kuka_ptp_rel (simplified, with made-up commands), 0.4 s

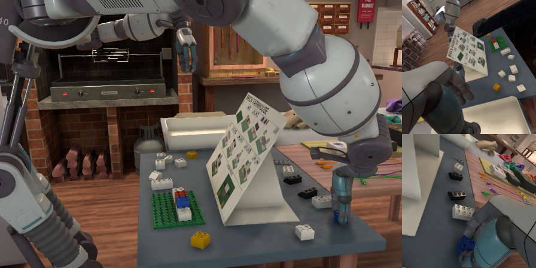R joints -67 112 42 80 156 -30 -87, 643 -545 805, 1 0 -100, 65 76 0, 26, tips 22 35 153, 33 81 155, 9 81 154. L joints 79 68 -54 109 112 -79 -52, 581 297 1107, 0 0 -100, -1 100 0, 46, tips 21 -25 153, 33 -91 155, 9 -91 154. Torso joints 515. Base. Camera -4 -1130 1224, 40 88 -26, 91 -42 -2

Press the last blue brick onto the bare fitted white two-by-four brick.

R: PTP_REL {A1 5.62, A2 -5.18, A3 -1.35, A4 3.52, A5 -6.47, A6 -9.52, A7 -4.28}
R: GRIP(11.0)
L: PTP_REL {A1 0.02, A2 0.03, A3 0.01, A4 0.15, A5 -0.03, A6 0.03, A7 0.11}
L: GRIP(46.1)
